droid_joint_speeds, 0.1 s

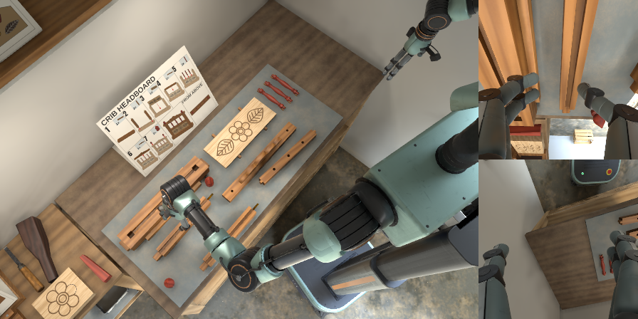R joints -21 129 129 108 -49 -51, 381 -350 337, 0 0 -100, 0 100 0, 126, tips 0 -75 146, 12 74 147, -12 74 147. L joints 5 41 81 27 -91 9, 420 558 96, -7 24 -97, -97 -25 1, 49, tips 0 34 146, 12 -33 147, -12 -33 147. Torso joints 881. Base. Camera 59 531 1415, 30 -20 -93, -56 -83 0

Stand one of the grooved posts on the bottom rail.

[0.00, 0.00, 0.00, 0.00, 0.00, 0.00, 0.00, 0.000, 0.000, 0.000, 0.000, 0.000, 0.000, 0.000, 0.000, 0.000, 0.06, -0.45, 0.15, -1.00, -0.32, 0.07, 0.58, 0.000, 0.000, 0.000, 0.000, 0.000, 0.000, 0.000, 0.000, 0.000, 0.000, 0.000, 0.000, 0.00]
